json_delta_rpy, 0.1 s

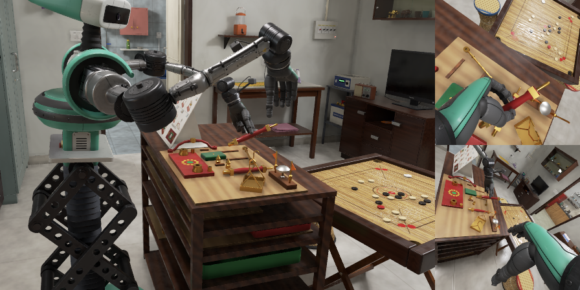R 472 -409 352, 5 5 -100, 65 76 7, 96, tips 15 -12 123, 21 106 124, 4 106 125, -13 107 122, -28 104 102. L 621 23 157, 5 -78 -63, -54 -55 63, 15, tips 15 -29 124, 23 -58 125, 7 -59 125, -10 -43 56, -22 -42 51. Base. Camera -61 -1365 563, 35 89 -29, 94 -35 3

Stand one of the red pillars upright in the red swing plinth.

{"left": {"position": {"x": -2.8, "y": -0.2, "z": 3.7}, "rotation": {"roll": -2.3, "pitch": -2.2, "yaw": -1.9}, "grip": 0.00}}
